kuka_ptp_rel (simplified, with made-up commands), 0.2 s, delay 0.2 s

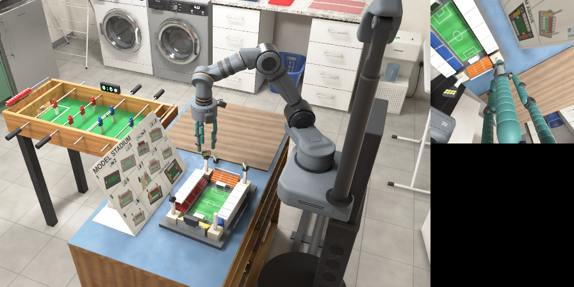R joints 50 -78 24 92 -20 76 -96, 489 59 175, -1 1 -100, 98 20 -1, 51. Torso joints 756. Base. Camera -65 1269 1173, 31 -74 -60, -92 -39 1

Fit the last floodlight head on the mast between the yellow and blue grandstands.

PTP_REL {A1 3.69, A2 -0.01, A3 2.39, A4 2.77, A5 2.14, A6 -6.54, A7 5.86}
GRIP(54.0)
